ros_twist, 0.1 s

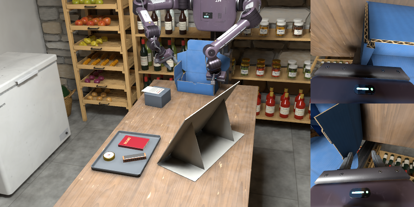R 392 -184 961, -43 45 -78, -2 -87 -49, 55. L 402 106 865, -52 1 -86, -2 -100 0, 9. Base. Camera 2255 528 1694, -81 -37 -45, -39 92 -6

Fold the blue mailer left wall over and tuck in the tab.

right_twist: {linear: {x: 0.000, y: 0.127, z: 0.002}, angular: {x: -0.20, y: 0.04, z: 0.03}}
right_gripper: {position: 0.056}
left_twist: {linear: {x: 0.000, y: 0.000, z: 0.000}, angular: {x: 0.00, y: 0.00, z: 0.00}}
left_gripper: {position: 0.005}
cmd_vel: {linear: {x: 0.000, y: 0.000}, angular: {z: 0.00}}
